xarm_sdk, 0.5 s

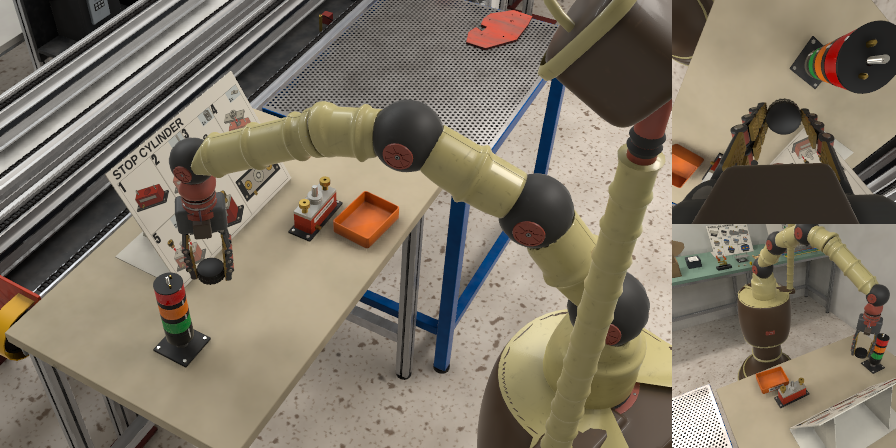R 699 331 138, 1 0 -100, 59 81 1, 54. Base. Camera -318 938 1383, 52 -49 -70, -69 -72 -2
arm.set_servo_cartesian([699.5, 330.8, 138.3, 179.6, 0.3, 144.1])
arm.set_gripper_position(347)
base.move(0.0, 0.0, 0.0)

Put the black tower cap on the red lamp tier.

arm.set_servo_cartesian([678.2, 378.2, 242.1, 179.7, 0.1, 163.6])
arm.set_gripper_position(283)
